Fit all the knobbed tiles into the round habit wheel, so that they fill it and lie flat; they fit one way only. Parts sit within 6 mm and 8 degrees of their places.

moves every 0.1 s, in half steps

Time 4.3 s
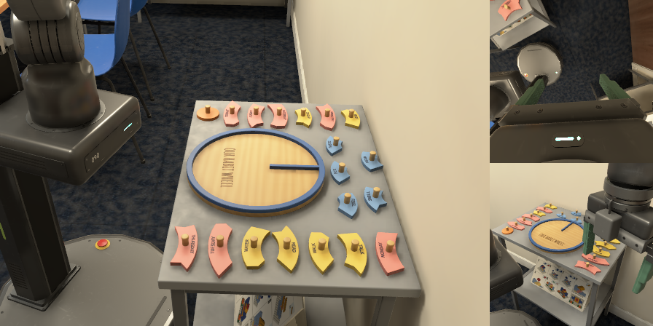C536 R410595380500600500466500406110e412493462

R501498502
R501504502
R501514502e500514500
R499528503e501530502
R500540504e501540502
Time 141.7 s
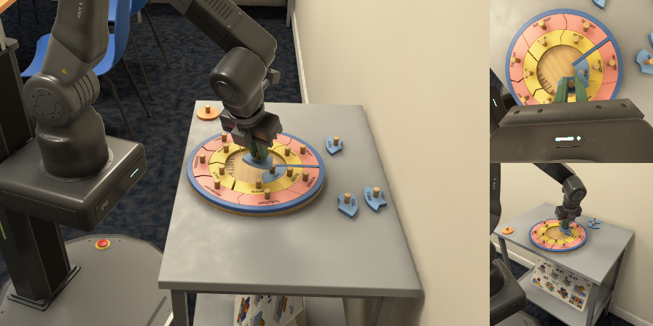C536 R510653470520592534586500449013e445529481

R472524494500488500500
R490530498
R497524499498498501500
R498514501
hold
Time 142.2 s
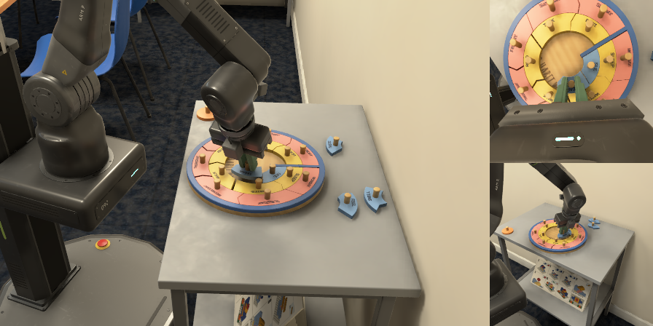C536 R506659469518592534589500454013e448530479

hold
hold
R499502498
R499508498
R500512500
R498512501
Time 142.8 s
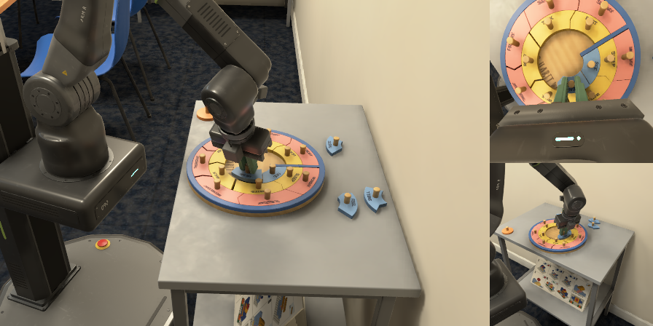C536 R507661468518592534589500454013e450531478

R497512499
R497510495
R498506496500498500500
hold
R499502498500500500500
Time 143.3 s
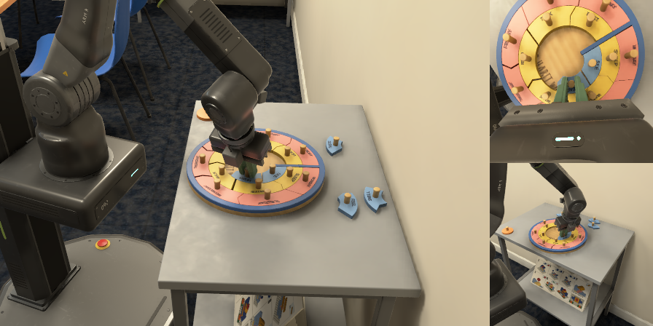C536 R506663468518592535589500455013e452532477

hold
R500500500
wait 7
R498500501500500500512
hold
hold
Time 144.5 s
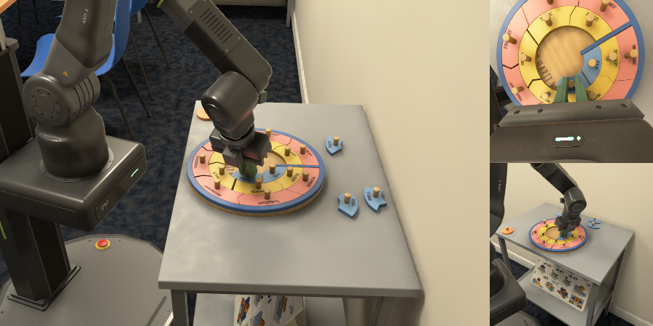C536 R506663468518592535589500454019e452532477

hold
R500498500
R500490500
R499478498
R499466498
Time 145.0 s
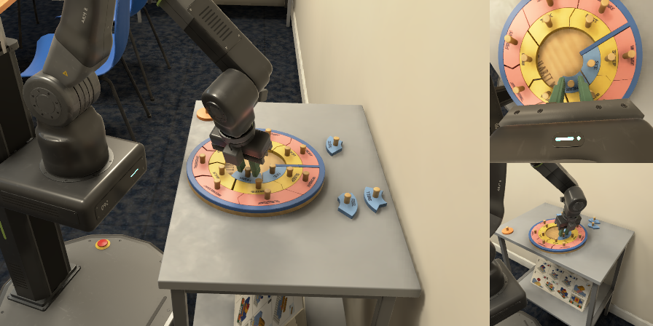C536 R507661468517592535589500454025e450531478

R502460499498504501500
R515468495496514502500
R534484488493528504500
R555496480490544507500
R572500474487558511500
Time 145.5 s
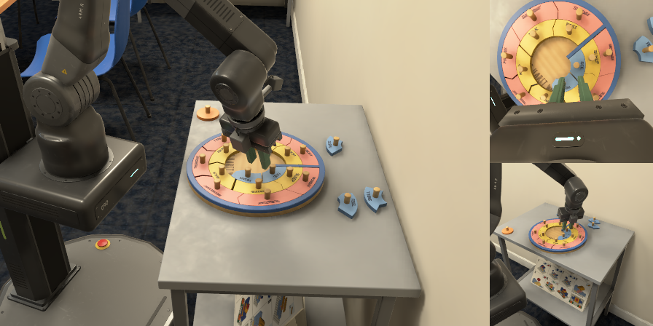C536 R514655465521594526578500437025e448530480

R580500472487566513500
R583500470489570514500
R582500468490572516500
R581500469493572517500
R582500471495570518500
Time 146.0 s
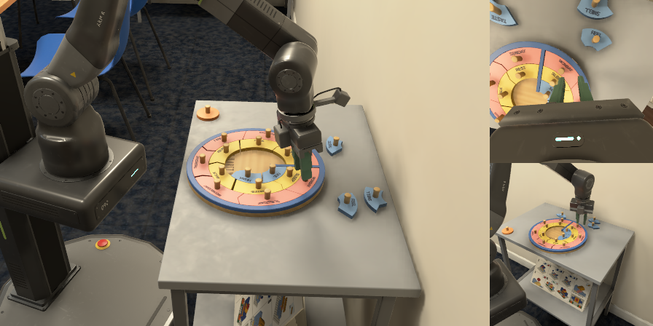C536 R536655457515599505525500403025e462537482

R581500469498570519500
R574500473500566518500
R563500478501558515500
R546504484501542511500
R526514489503524505500
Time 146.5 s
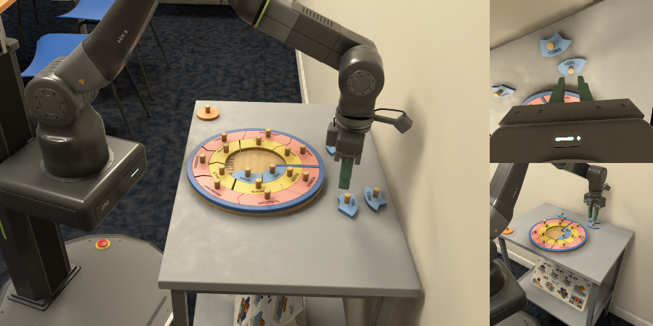C536 R555656451500600499471500404025e480550480

R509520496501510502500
R502522499
R498516501
hold
R498500501
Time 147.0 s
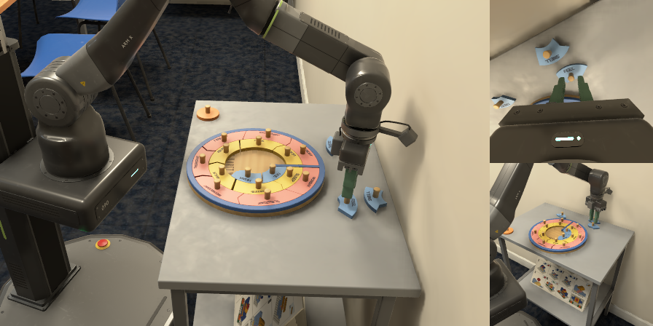C536 R556660450499600500467500406025e483553479

hold
hold
R500500500
R500514500
R498528501
R498530501
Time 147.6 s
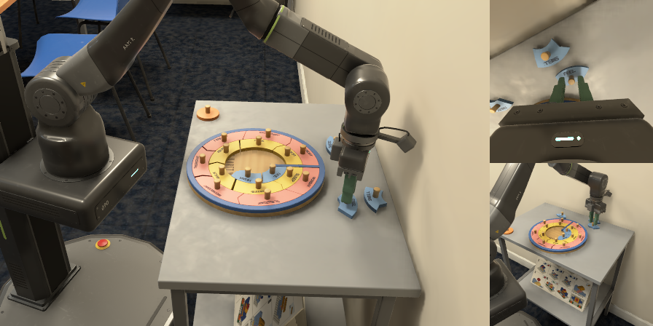C536 R556664450499600500467500406025e484555479

R497522499
R497512499
hold
hold
R498498501500500500484
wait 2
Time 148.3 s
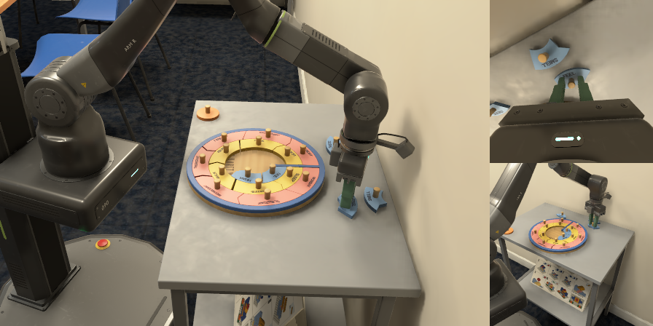C536 R556667450499600500467500406025e485556479

hold
hold
hold
R498498501501500497496
hold
R497498499500500500500
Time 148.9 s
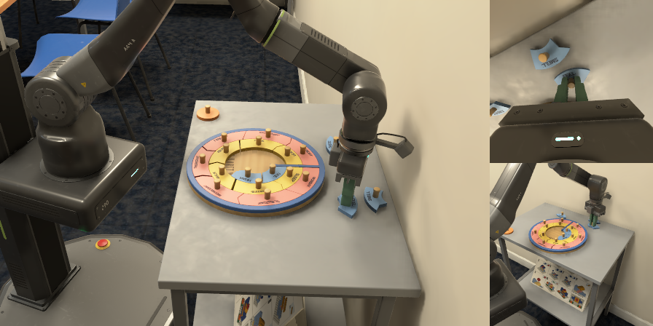C536 R556667450500600500467500406012e485556479

hold
hold
R498482501
R498462501
R498448501
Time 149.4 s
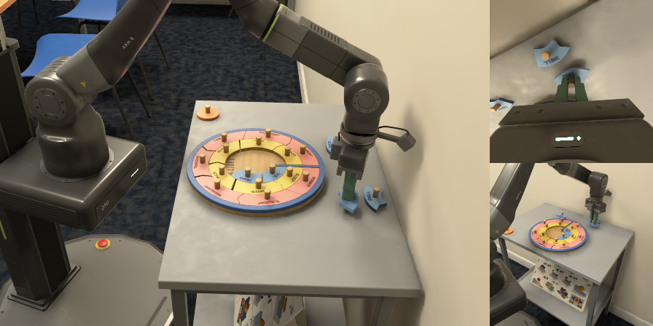C536 R556662450500600500467500406012e484554479

R494446505500498500500
R472456525500484500500
R447474546500468500500
R424488568500454500500
R411496582500446500500
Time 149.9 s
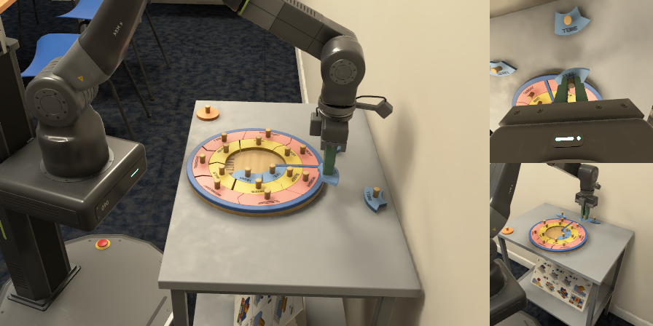C536 R544654462500600500493500400012e473544484

R403498588500440500500
R403498588501440502500
R406498584501444502500
R416500575501450502500
R442512551501466502500
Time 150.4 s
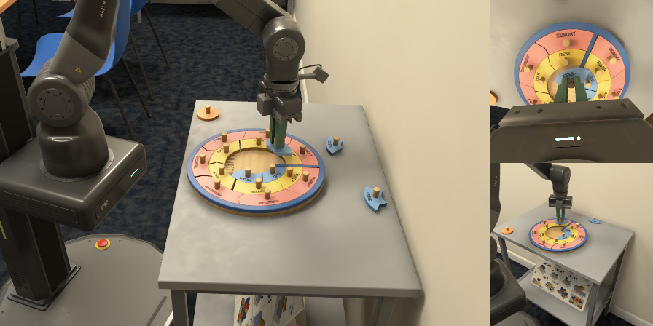C536 R520655483500600500542500409012e455533495

R470524526501482502500
R490528507
R496524500500498500500
R497514499
R498504501
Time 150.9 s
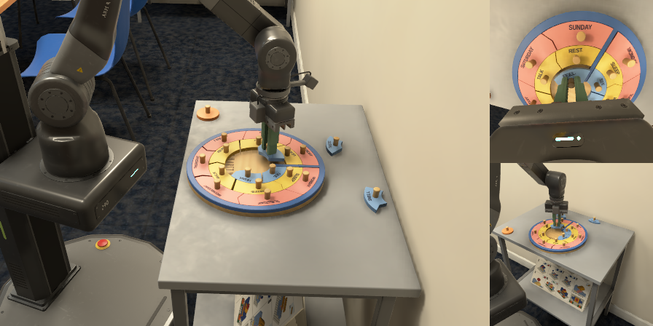C536 R518660485499600500547500412012e456533496

hold
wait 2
R499502498
R499504498
R499508498502502499500
R500512500
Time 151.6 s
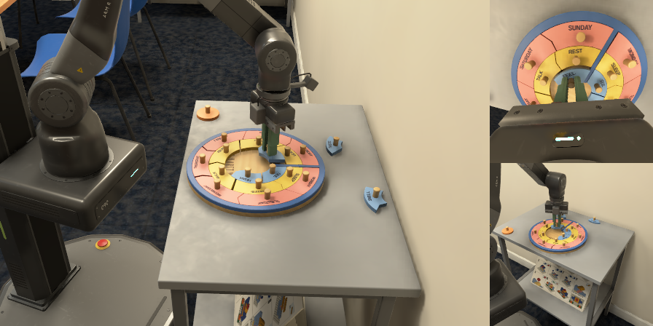C536 R518662485500600500547500411012e457534496

R502514499500504500500
R504510500500508500500
R504504500
hold
R499500498
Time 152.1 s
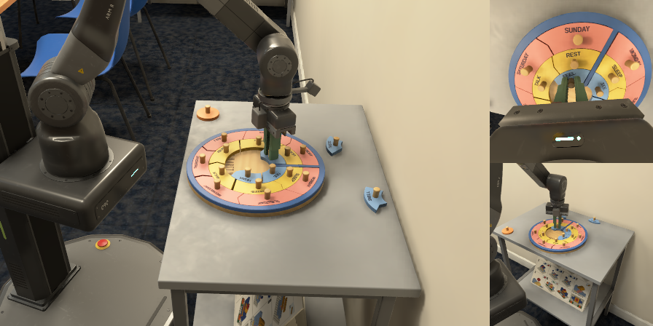C536 R519664485500600500543500410012e460535496

hold
hold
hold
R497500499500500500513
hold
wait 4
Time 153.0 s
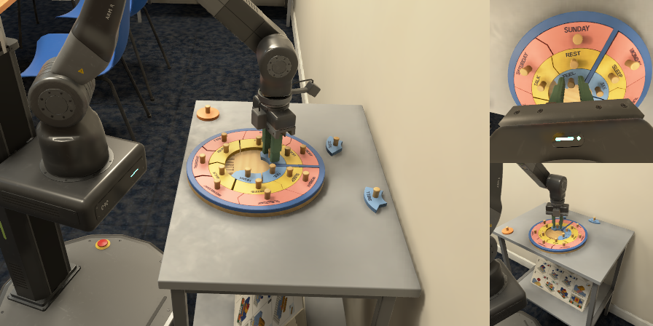C536 R519664485500600500543501410025e460535496

R498492501
R498480501
R501468502
R506462504
R529466513
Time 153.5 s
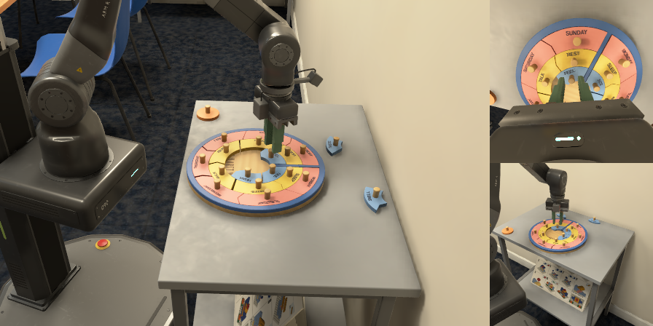C536 R520657486500600500543500410025e456533496

R562480527
R589494541
R601498546500498500500
R603498547
R605500546
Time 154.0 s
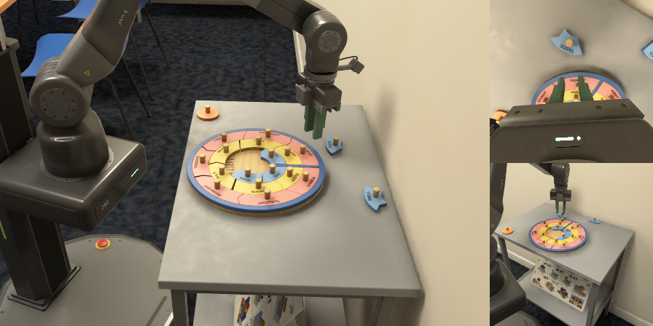C536 R542656496499600500544500410025e469541501

R591504540
R563512529
R533516517
R512518505
R502512499
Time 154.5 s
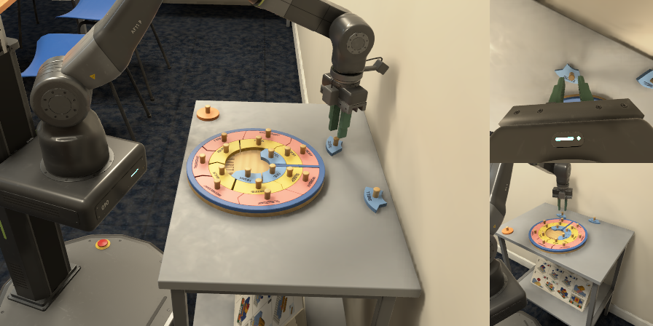C536 R558660503499600500544500410025e480551505

R497506499
hold
hold
hold
hold
R497514499
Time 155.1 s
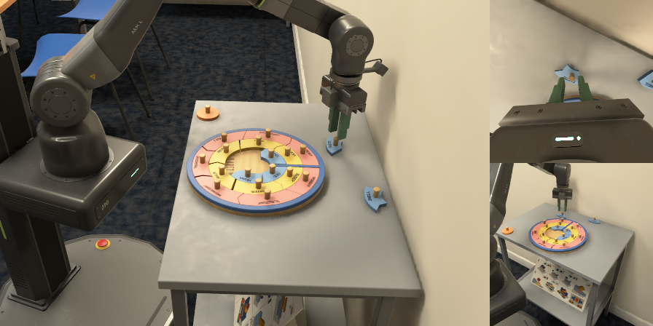C536 R558660503500600500544500410025e480551505

R497530499
R499532498
R499520498
R497510499
hold
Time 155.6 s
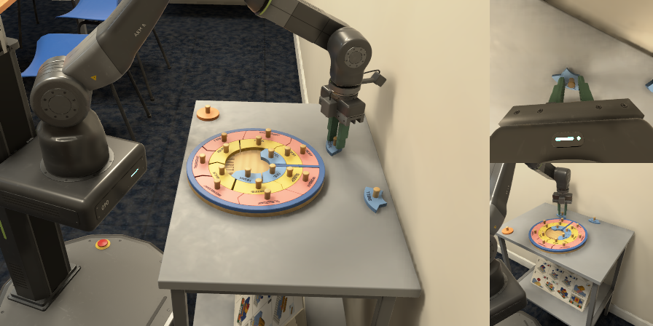C536 R558667503500600500544500410025e483554506

hold
R497498499500500500483
hold
hold
hold
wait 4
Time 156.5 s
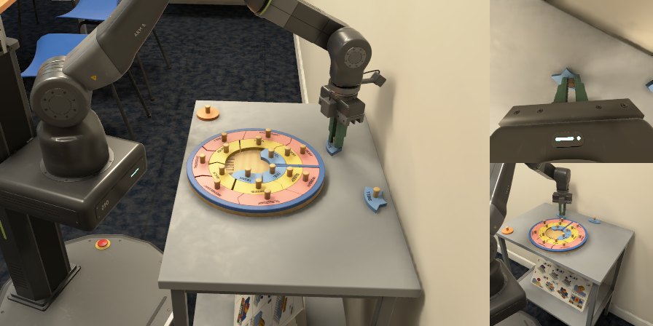C536 R558667503500600500544500410013e483554506

R499480498
R497462499
R495446498
R489444496500506500500
R463456489500524500500
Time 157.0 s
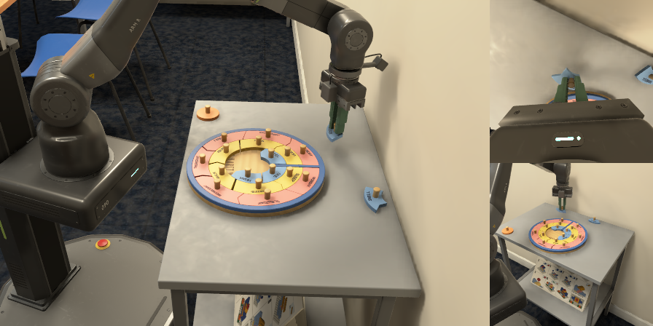C536 R557657503500600500542500409013e478549505

R429476479500544500500
R398490470500564500500
R378496464500576500500
R371498463500580500500
R371498463499582503500
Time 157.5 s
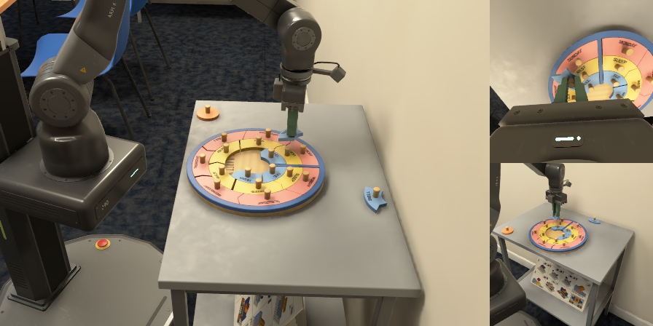C536 R527654494501600500477500403013e460535500

R378498464499578503500
R388500468500570500500
R422512478500548500500
R459524489501526502500
R487530497499510503500
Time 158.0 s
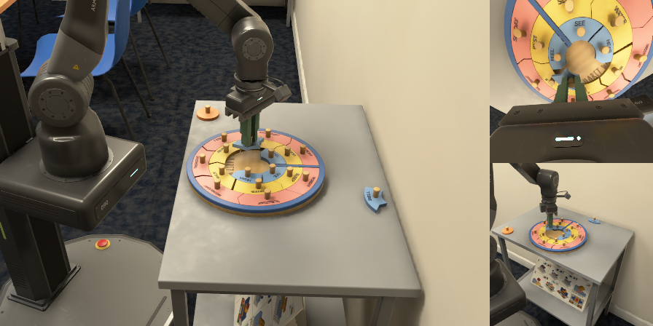C536 R506658488500600500436500423013e446529497

R497524499
R500514500
hold
hold
hold
R500502500502502499500
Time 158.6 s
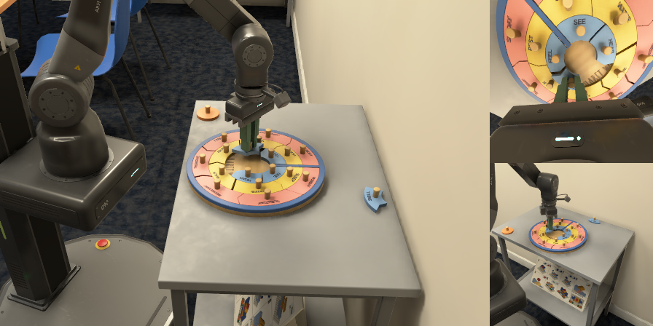C536 R506660488499600500436500423013e449530497

R500506500
R499510498500502500500
R497512499
R499512503499504498500
R500510504499506498500
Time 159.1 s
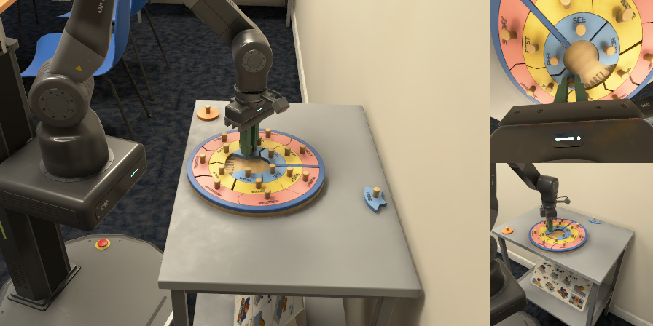C536 R506664488500600500434500425013e451531497

R500506504500504500500
hold
hold
R498500501500500500512
hold
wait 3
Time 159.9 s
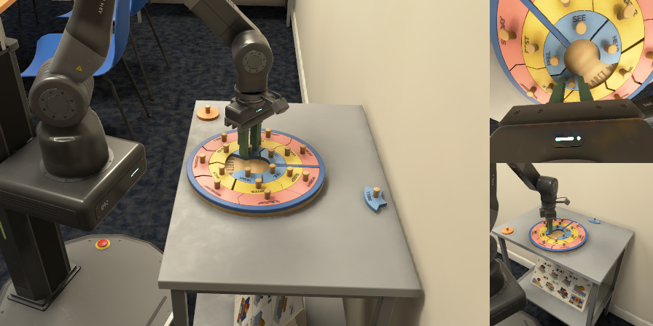C536 R507664488500600500433500426025e452531498

hold
R499498498
R499486498
R500472500
R500460500
R503460496500498500500
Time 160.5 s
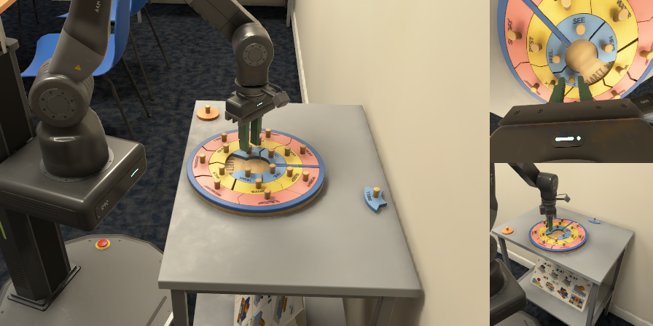C536 R507660488500600500433500426025e448530497

R519472488499494498500
R539488479498488496500
R560498468496482497500
R580500458496476496500
R591500453496472493500
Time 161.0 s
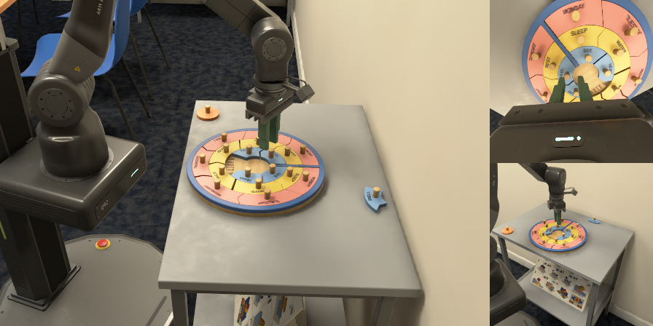C536 R520655482502600498443500418025e453532495

R595498449496470491500
R595498449496470491500
R595500449496470491500
R595500449496470491500
R596498450497472490500
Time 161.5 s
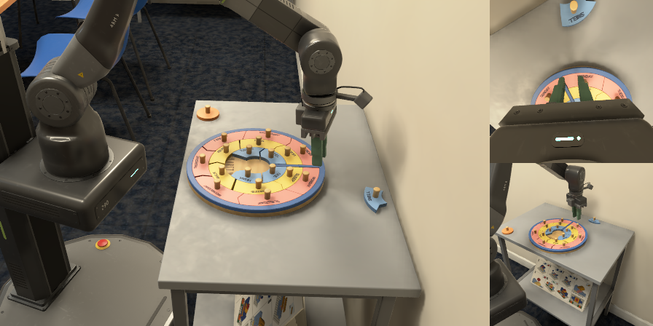C536 R543656470510599497466500406025e469541490

R596498450497472490500
R592498452497472490500
R582498458497474490500
R566498466498478492500
R543506479500486496500
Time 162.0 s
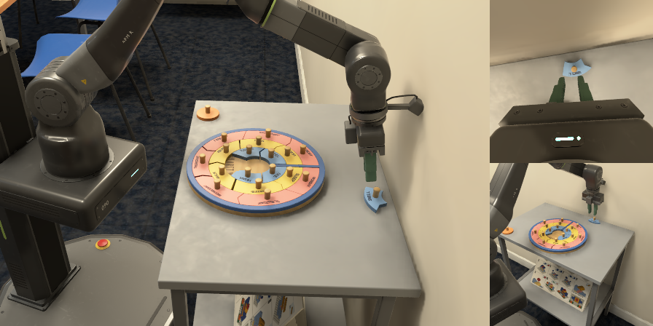C536 R568655458518598498491500400025e482552483

R523514489501494497500
R509518496
R501516497
R497510499
R498504501
